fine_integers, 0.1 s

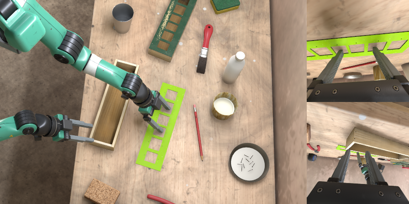R 328 58 80, 66 39 -64, -51 86 0, 40. L 532 239 15, 54 7 -84, -11 99 0, 80. Base. Camera 629 -410 1733, -8 37 -92, 91 40 8
32791,5787,8029,-6013,22016,2856,4000,53164,23931,1503,-1459,25634,496,8000,0,0,0

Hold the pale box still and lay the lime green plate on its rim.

32789,5785,7980,-6014,22019,2860,4000,53166,23924,1150,-1468,25629,469,8000,-24,-8,2
